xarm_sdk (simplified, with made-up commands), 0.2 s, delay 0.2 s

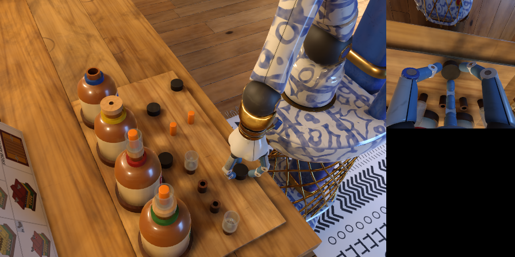R 359 106 37, 0 0 -100, 36 93 0, 39, tips 0 -28 147, 24 14 147, -24 14 147. Base. Camera 718 446 744, -34 -55 -76, -88 47 5
arm.set_servo_cartesian([359.1, 106.4, 37.1, 179.9, 0.1, 159.1])
arm.set_gripper_position(234)
arm.move_thumb(0.0, -27.6, 146.6)
arm.move_index(24.2, 13.8, 146.8)
arm.move_middle(-23.6, 13.7, 146.8)
base.move(0.0, 0.0, 0.0)

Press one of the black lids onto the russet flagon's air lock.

arm.set_servo_cartesian([358.6, 106.4, 33.3, 179.9, 0.2, 159.1])
arm.set_gripper_position(124)
arm.move_thumb(0.0, -19.7, 144.0)
arm.move_index(13.2, 7.8, 142.7)
arm.move_middle(-13.2, 7.6, 142.8)
